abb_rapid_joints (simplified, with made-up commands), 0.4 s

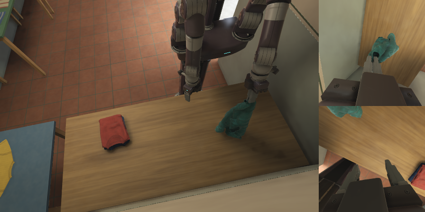R joints 4 19 18 131 25 9 -69, 344 -192 1186, 7 6 -100, 65 -76 0, 70. L joints -21 12 24 94 -13 30 -57, 501 44 1320, 37 -2 -93, -93 -3 -37, 5. Torso joints 985. Base. Camera 813 -404 2073, -44 1 -90, 18 98 -7
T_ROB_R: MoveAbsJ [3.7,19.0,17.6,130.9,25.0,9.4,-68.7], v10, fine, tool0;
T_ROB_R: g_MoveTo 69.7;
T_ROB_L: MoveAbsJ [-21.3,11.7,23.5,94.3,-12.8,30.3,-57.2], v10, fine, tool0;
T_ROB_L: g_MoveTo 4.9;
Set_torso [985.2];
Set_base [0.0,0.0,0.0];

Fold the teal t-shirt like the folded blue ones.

T_ROB_R: MoveAbsJ [3.7,19.0,17.6,130.9,25.0,9.3,-68.6], v10, fine, tool0;
T_ROB_L: MoveAbsJ [-19.8,-0.4,21.4,100.7,-6.3,26.6,-64.0], v300, fine, tool0;
T_ROB_L: g_MoveTo 4.4;
Set_base [0.0,0.1,0.0];
